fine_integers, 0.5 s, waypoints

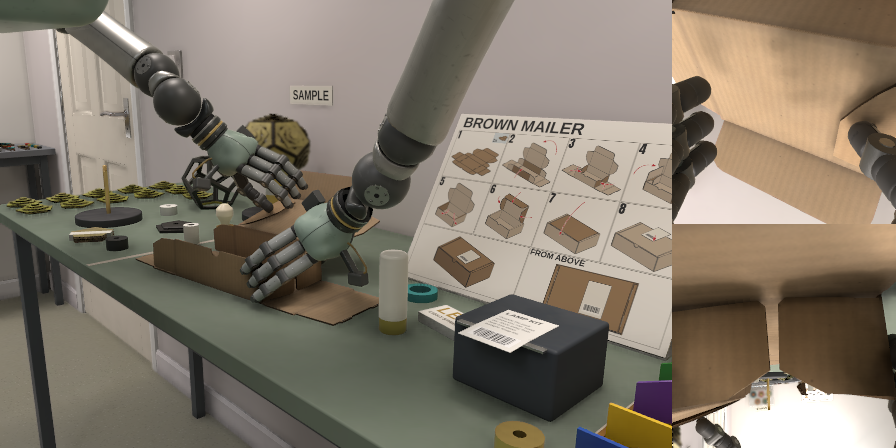R 360 -161 39, 5 74 -67, -100 8 0, 126, tips 0 -80 141, 23 76 146, 0 68 146, -23 66 146. L 469 -52 121, 49 -50 -72, 33 87 -38, 85, tips 0 51 145, 23 -52 146, 0 -52 146, -23 -52 146. Base. Camera -326 -729 322, 80 56 -23, 57 -82 0
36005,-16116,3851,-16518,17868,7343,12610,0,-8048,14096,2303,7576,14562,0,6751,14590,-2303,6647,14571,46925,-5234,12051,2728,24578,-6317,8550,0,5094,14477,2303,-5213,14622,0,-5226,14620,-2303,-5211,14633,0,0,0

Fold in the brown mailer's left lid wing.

35895,-16118,3610,-16639,17803,7350,11544,0,-6986,14542,2303,7606,14534,0,5717,14881,-2303,5454,14821,47029,-5299,11699,2779,24588,-6468,8761,0,5267,14457,2303,-5182,14624,0,-5213,14618,-2303,-5203,14639,1,-4,-1
